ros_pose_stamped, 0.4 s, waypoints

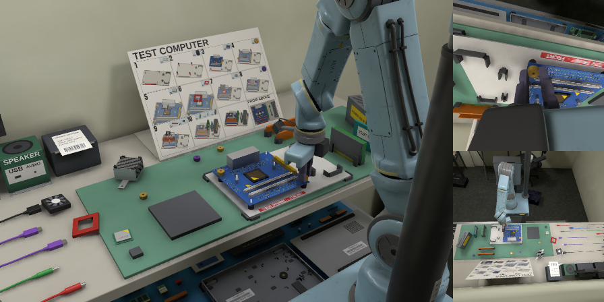R 383 -62 55, 0 0 -100, -36 93 0, 16. Base. Camera -257 564 625, 73 -46 -50, -55 -84 -2
pose: {position: {x: 0.3828, y: -0.0621, z: 0.0547}, orientation: {x: 0.186, y: -0.983, z: -0.001, w: 0.001}}
gripper: {position: 0.0156}
base: {forward: 0.0000, left: 0.0000, turn_left: 0.000}

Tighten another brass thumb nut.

pose: {position: {x: 0.3875, y: -0.0622, z: 0.0548}, orientation: {x: 0.357, y: -0.934, z: 0.000, w: 0.000}}
gripper: {position: 0.0306}
